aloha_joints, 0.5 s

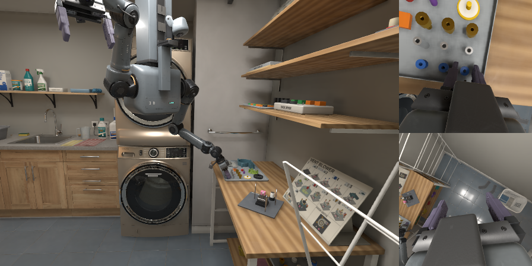R joints 152 -1 114 79 75 40 -165, 508 -500 1645, 43 0 -90, 0 -100 0, 94. L joints -36 1 23 102 2 -44 32, 227 486 915, 32 37 -87, 76 -65 0, 35. Torso joints 779. Base. Camera 1111 -682 1515, -71 68 -19, 69 72 3
[-0.627, 0.026, 0.400, 1.784, 0.038, -0.771, 0.565, 0.37, 2.660, -0.026, 1.987, 1.382, 1.315, 0.703, -2.884, 1.00, 0.779, 0.000, 0.000, 0.000]

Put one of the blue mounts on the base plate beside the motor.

[-0.626, 0.026, 0.399, 1.778, 0.039, -0.767, 0.564, 0.00, 2.660, -0.026, 1.988, 1.382, 1.315, 0.703, -2.884, 1.00, 0.779, 0.000, 0.000, 0.000]
